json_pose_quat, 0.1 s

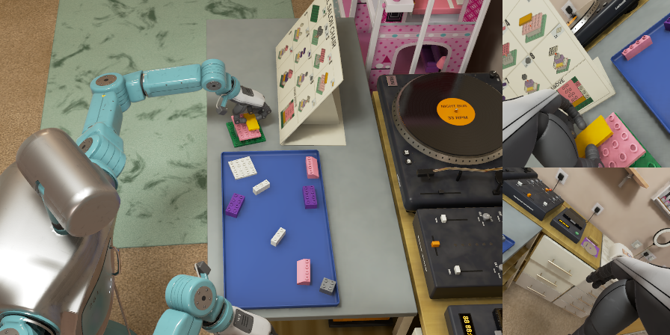R 533 -131 249, 0 0 -100, 100 0 0, 96, tips 15 -12 123, 21 106 124, 4 106 125. L 397 642 42, 0 0 -100, -89 -45 0, 15, tips 17 -25 107, 17 -67 108, 6 -44 67. Base. Camera 614 -685 1500, -10 62 -78, 98 18 2
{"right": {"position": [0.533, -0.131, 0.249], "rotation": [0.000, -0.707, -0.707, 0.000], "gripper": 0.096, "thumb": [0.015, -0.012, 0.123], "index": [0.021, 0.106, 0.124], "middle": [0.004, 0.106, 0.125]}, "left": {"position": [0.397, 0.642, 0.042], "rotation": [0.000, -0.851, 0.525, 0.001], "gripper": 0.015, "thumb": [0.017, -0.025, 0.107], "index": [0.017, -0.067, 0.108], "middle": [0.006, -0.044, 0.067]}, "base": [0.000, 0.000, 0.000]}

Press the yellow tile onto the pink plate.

{"left": {"position": [0.396, 0.642, 0.038], "rotation": [-0.006, -0.853, 0.522, -0.005], "gripper": 0.001, "thumb": [0.017, -0.028, 0.106], "index": [0.017, -0.063, 0.107]}}
